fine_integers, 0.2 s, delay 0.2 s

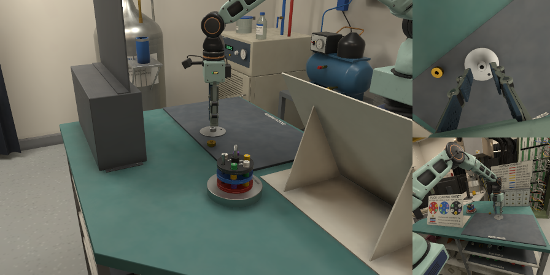R 586 -267 62, 0 0 -100, -38 -92 0, 40. Base. Camera 1080 687 470, -40 -82 -41, -90 44 0
58569,-26669,6190,30776,-6099,-1,3980,0,0,0

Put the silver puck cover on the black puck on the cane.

58667,-26796,5215,30745,-6110,44,3980,0,-4,-1
